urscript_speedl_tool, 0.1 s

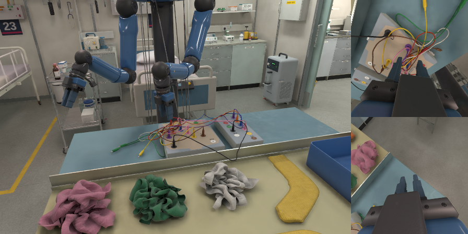R -496 376 972, -30 80 -52, -86 0 50, 21. L -58 468 1018, 7 100 6, -66 0 75, 40. Base. Camera 630, -1 42 91, 100 3 0

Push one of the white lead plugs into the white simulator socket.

speedl(in_tool([0.000, 0.000, 0.000, 0.00, 0.00, 0.00]), a=5) # right
rq_move(198) # right
speedl(in_tool([0.003, 0.045, 0.009, 0.00, 0.00, 0.00]), a=5) # left
rq_move(145) # left
set_base([0.000, 0.000, 0.00])
